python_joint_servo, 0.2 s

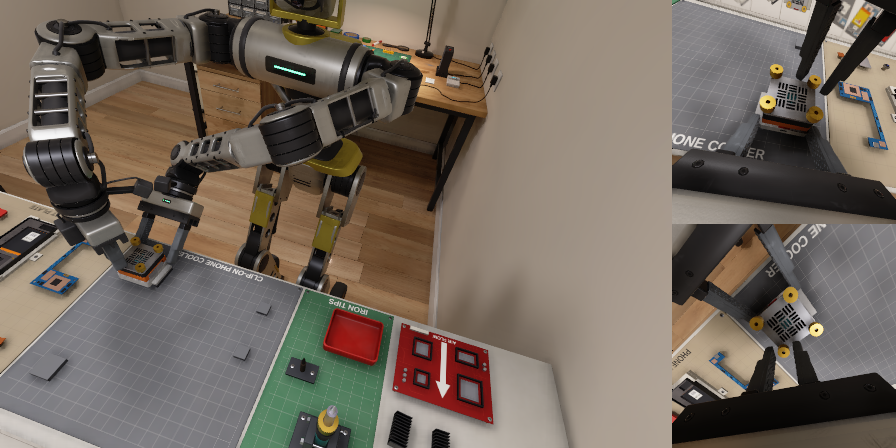R joints 93 25 -103 74 -84 80 -112, 532 -133 66, 0 0 -100, 34 94 0, 25. L joints 89 -18 -121 82 -136 83 -56, 469 -115 23, 78 9 -62, 11 -99 0, 66. Torso joints 382. Base. Camera 747 325 571, -69 -18 -70, -37 92 13
right.servo_j([1.625, 0.442, -1.791, 1.296, -1.469, 1.392, -1.958])
right.gripper.move(0.025)
left.servo_j([1.556, -0.313, -2.115, 1.440, -2.379, 1.443, -0.984])
left.gripper.move(0.066)
torso.move(0.382)
base.move(0.000, 0.000, 0.000)

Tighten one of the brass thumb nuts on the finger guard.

right.servo_j([1.612, 0.444, -1.771, 1.294, -1.482, 1.402, -2.440])
left.servo_j([1.555, -0.313, -2.116, 1.439, -2.379, 1.442, -0.984])
left.gripper.move(0.050)
